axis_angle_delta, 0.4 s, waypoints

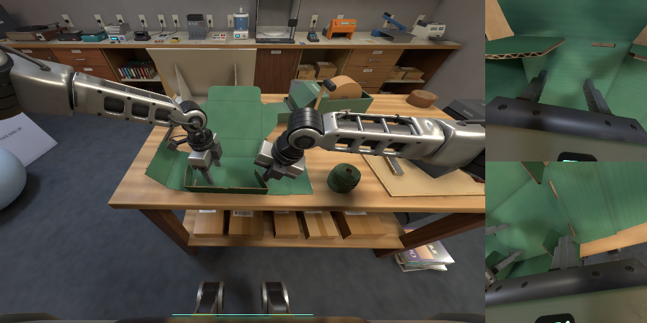R 398 -68 54, 17 23 -96, -24 -93 -27, 0. L 446 94 16, -3 -13 -99, 98 -20 0, 65. Base. Head 0 49. Camera 116 0 441, 66 0 -75, 0 -100 0

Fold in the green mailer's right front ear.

right position: -2.4 4.5 -1.8; rotation: 0.34 -0.93 0.12 4.1; gripper: 0.0
left position: 0.1 0.1 -0.9; rotation: 0.37 -0.75 -0.55 0.2; gripper: 6.5
base: 0.0 0.0 -0.1
head: -0.2 0.0
